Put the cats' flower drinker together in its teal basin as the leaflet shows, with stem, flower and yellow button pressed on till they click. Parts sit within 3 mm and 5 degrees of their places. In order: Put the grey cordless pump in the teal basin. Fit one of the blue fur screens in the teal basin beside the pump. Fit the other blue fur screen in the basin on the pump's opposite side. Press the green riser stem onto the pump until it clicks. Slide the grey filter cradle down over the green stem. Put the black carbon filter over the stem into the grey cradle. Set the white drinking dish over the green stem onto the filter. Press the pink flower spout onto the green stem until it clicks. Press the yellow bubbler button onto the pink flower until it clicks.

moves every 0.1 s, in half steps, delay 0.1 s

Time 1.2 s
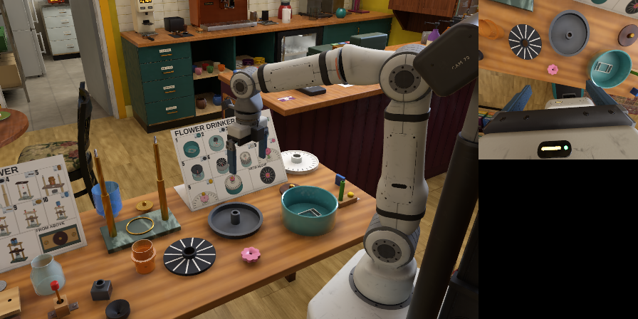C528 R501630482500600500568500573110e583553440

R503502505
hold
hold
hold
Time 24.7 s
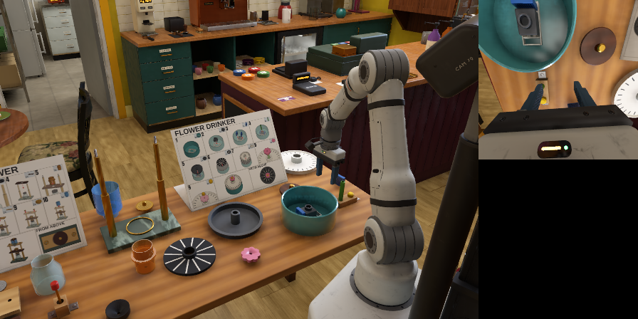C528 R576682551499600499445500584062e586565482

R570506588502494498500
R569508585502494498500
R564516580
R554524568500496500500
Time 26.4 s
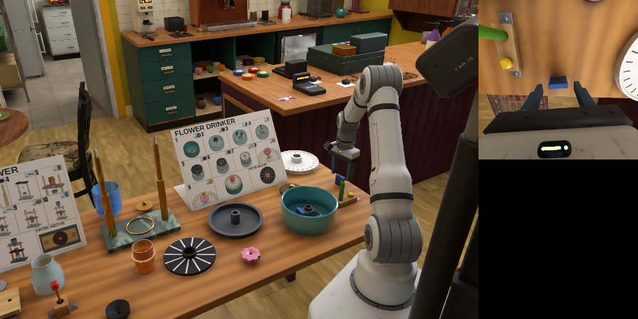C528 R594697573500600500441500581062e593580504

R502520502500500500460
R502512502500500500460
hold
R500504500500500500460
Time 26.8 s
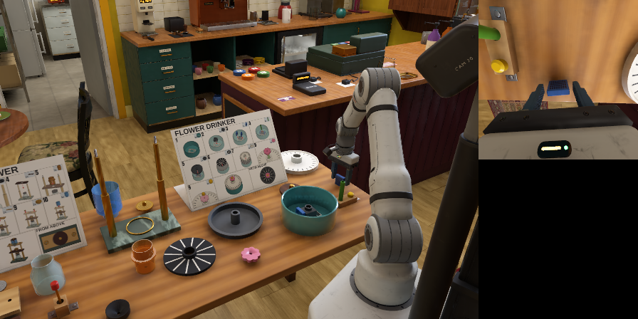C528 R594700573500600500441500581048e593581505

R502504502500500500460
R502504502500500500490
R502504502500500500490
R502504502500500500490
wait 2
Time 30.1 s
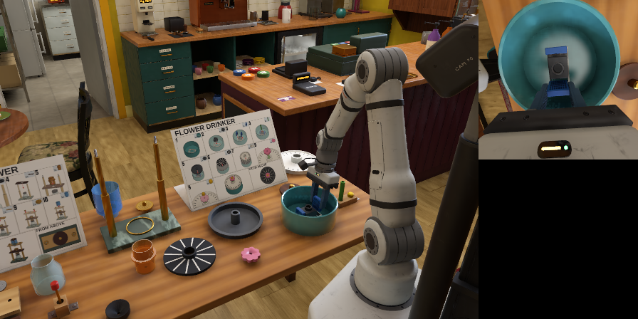C528 R562692522490599488452506588039e582562475

R498518502
R500516502
R503512507
R502508509
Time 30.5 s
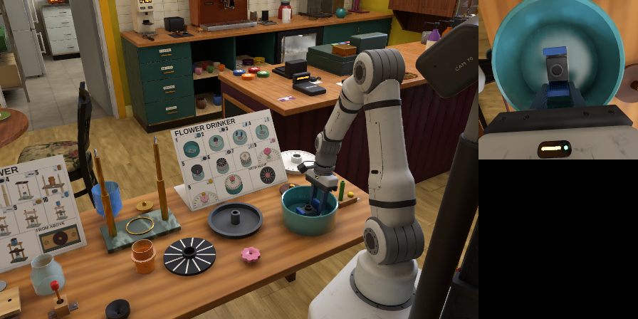C528 R562695522490599488452506588039e581563478

R501506506507500495500
R500508502515500489500
R500514500518500484500
R500516500515500487500
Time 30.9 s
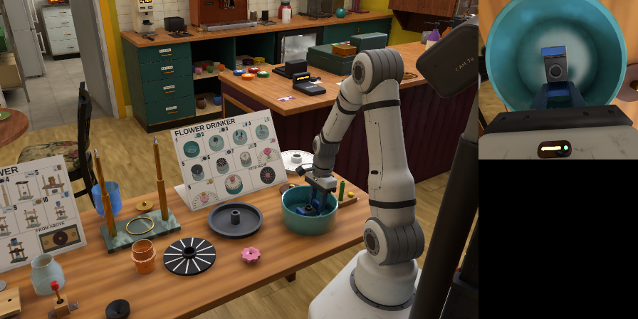C528 R561696522497600495452503588039e580562476

R500516500510500492500
R500512500
hold
R502506502
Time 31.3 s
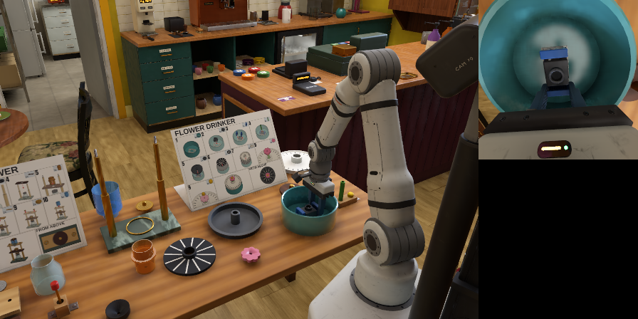C528 R561698522500600500452500588039e578562476

hold
hold
R502506502500500500510
R502506502500500500509
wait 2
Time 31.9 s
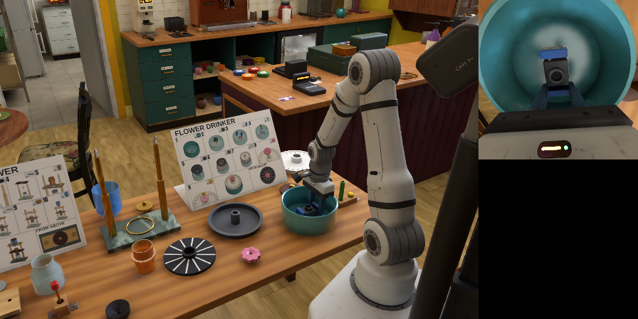C528 R561698522500600500452500588048e578562476

hold
hold
R502492500
R502474500
R505448503500500500496
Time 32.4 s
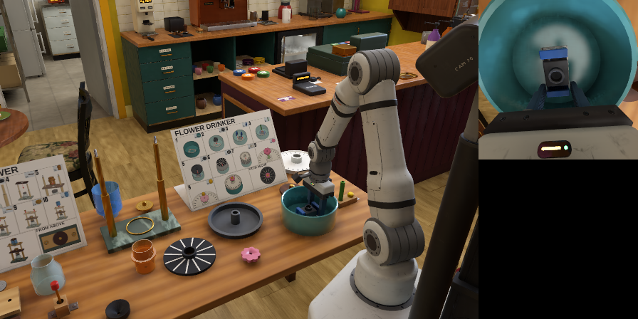C528 R561697522500600500452500588048e579561474

R510424509
R528414521500500500494
R550420534
R569436550
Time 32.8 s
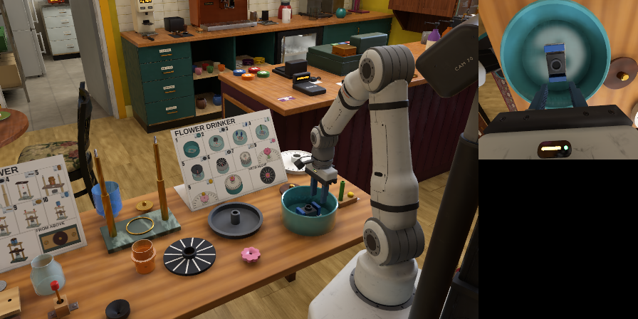C528 R565682524500600500452500588042e584557463

R581452559
R584466562500498500500
R581478557
R564498545
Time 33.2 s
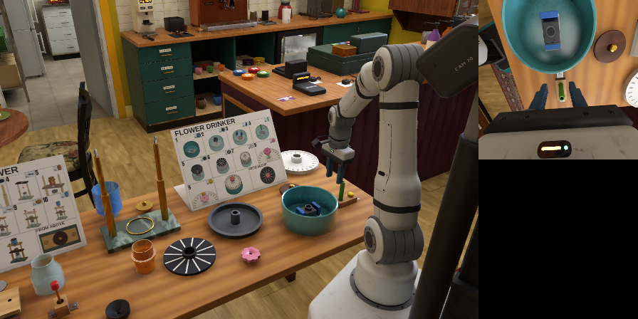C528 R581672536500600500452500588042e589557465

R537520529
R513528513500500500500
hold
R502508500
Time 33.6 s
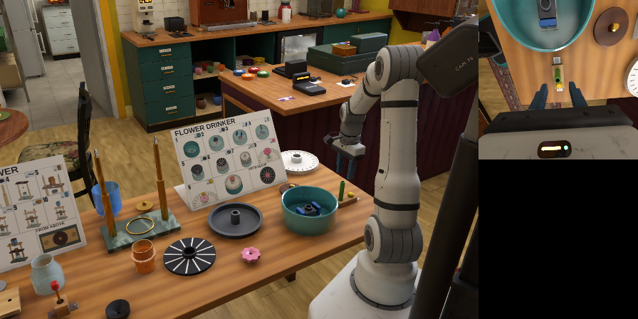C528 R587674540499600500451500587042e591559470

hold
hold
R502502502
hold
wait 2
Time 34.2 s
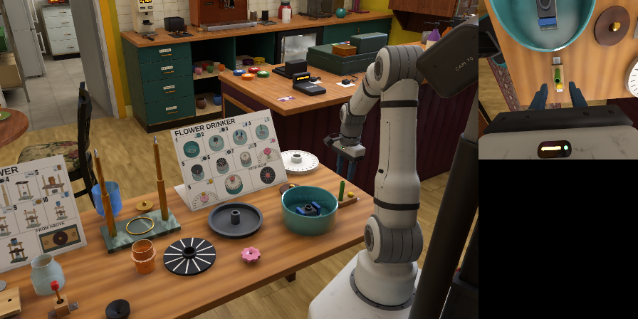C528 R587675540500600500451500587042e591559470

R498516500
R495530497
R495548497
R498554500
R500550500
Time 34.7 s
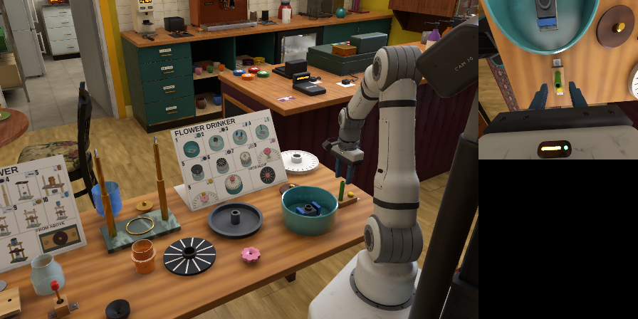C528 R586681540500600500452500587042e590561474

R500538500500500500460
R502522502500500500460
R502512502500500500460
R502506502500500500461
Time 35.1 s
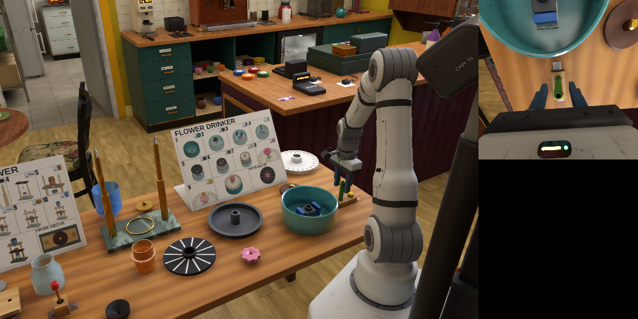C528 R586687539500600500452500587034e590562478

hold
hold
hold
hold
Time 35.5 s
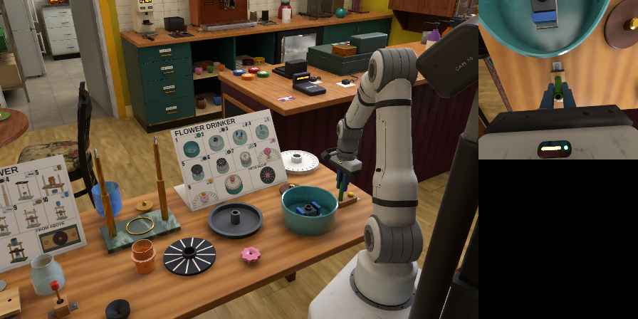C528 R586688539500600500452500587015e590562478

hold
R502482502
R502460502
R498430500
R493412494
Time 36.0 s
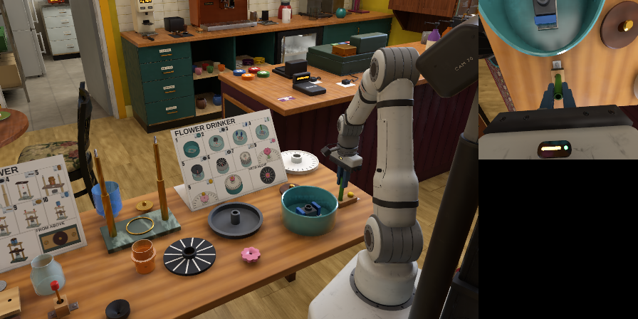C528 R586680539500600500452500587015e590560472

R475404482
R456412469
R433438454
R416468444
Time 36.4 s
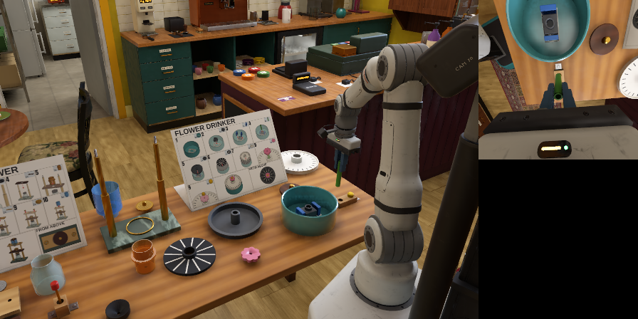C528 R577662534500600500452500587015e588555457

R407494438
R407510438
R418528444500502502500
R434542456
